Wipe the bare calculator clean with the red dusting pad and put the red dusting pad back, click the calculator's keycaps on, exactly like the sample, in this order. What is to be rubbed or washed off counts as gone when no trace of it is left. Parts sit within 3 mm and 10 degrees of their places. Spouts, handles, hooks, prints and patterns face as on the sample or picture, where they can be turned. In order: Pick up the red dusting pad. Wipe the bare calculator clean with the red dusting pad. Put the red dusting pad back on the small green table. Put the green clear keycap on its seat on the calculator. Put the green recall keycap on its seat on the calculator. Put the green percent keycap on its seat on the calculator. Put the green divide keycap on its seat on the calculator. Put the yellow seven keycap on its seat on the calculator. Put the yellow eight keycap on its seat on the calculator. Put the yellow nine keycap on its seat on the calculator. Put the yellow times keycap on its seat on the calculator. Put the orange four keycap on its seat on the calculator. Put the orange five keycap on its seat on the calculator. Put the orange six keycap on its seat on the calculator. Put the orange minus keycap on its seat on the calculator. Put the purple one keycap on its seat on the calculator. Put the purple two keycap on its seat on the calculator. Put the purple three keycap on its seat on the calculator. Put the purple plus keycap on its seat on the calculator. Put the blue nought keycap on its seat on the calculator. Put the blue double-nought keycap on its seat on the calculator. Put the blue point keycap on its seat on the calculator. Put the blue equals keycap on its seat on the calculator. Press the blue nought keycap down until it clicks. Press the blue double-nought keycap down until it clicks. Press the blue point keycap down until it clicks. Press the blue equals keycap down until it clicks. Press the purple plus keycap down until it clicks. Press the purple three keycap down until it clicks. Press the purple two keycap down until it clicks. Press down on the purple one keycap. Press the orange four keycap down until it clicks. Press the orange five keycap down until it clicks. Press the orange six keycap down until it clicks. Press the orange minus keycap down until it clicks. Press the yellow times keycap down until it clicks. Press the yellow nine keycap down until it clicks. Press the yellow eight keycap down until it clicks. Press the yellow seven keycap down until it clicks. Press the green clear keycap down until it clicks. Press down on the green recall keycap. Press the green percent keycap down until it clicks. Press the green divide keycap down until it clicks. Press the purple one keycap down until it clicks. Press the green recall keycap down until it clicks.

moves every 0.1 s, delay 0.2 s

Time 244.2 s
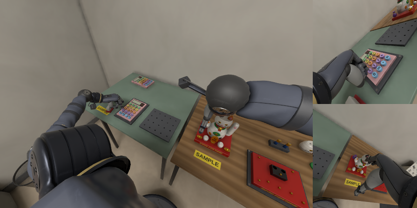C543 R549583317500600500567500574096t515488623i521606624m504606625r487607622l472604602e601530255 L440638387533594509418533452000t521456580i517452625m506456575r490460566l478461560e400603296

L500513500
L500513500i500501500
L499517500
L499519500
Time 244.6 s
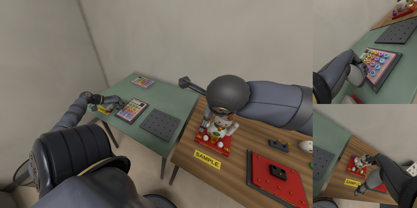C543 R549583317500600500567500574096t515488623i521606624m504606625r487607622l472604602e601531256 L440640388534594510419534453000t521456580i517452624m506456575r490460566l478461560e400604297

L499517500i500499500
L499505500i499498501
L501493501
L510490509
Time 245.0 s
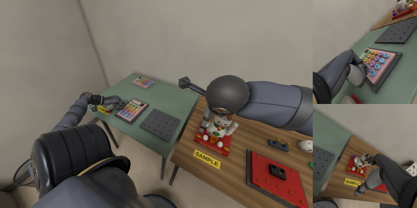C543 R549583317500600500567500574096t515488623i521606624m504606625r487607622l472604602e601531256 L439641388534594510419534453000t521456580i517452624m506456575r490460566l478461560e400604297

L519492516
L522497518i500501500
L523499519
L523500520e511500520
